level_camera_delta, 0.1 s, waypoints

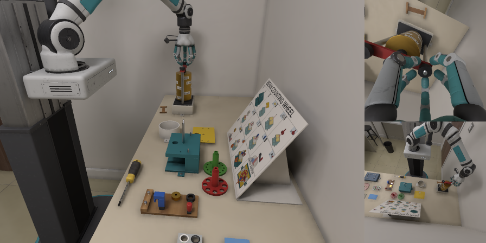R 12 269 1310, 0 100 0, 62 0 78, 39, tips 0 -28 146, 27 -9 147, 16 22 146, -16 22 146, -26 -9 147. Base. Camera 525, 0 44 90, 100 1 0

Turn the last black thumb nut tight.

R500500500500406500499t500500500i500500500m500500500r500500500l500500500 B500500500
